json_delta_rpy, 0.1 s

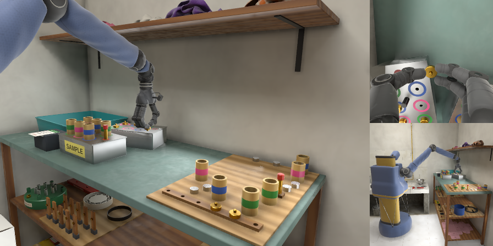R 608 -975 115, 1 -3 -100, -49 87 -3, 18, tips 0 -23 160, 15 17 160, -15 18 161. Base. Camera -522 -526 372, 85 -49 -19, -50 -87 2

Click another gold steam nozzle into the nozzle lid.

{"arm": {"position": {"x": 23.7, "y": 7.8, "z": 0.4}, "rotation": {"roll": -0.4, "pitch": -0.1, "yaw": 0.9}, "grip": 0.02}}
